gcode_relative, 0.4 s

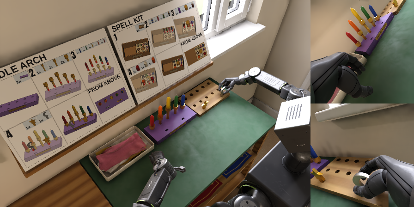R 591 -418 65, 0 76 -65, 100 0 0, 21, tips 13 23 104, 20 56 105, 5 57 105, -9 34 55, -18 32 50. L 467 186 69, 15 -7 -99, -87 45 -17, 38, tips 13 -14 105, 18 -64 105, 3 -64 105, -10 -65 102, -23 -67 92. Base. Camera 19 597 1091, 53 -45 -72, -65 -76 0

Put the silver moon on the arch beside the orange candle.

T1 G91 G1 X0.0 Y2.7 Z-2.6 A0.0 B0.0 C0.0 S21.2
T2 G91 G1 X0.0 Y0.0 Z0.0 A0.0 B0.0 C0.0 S37.7
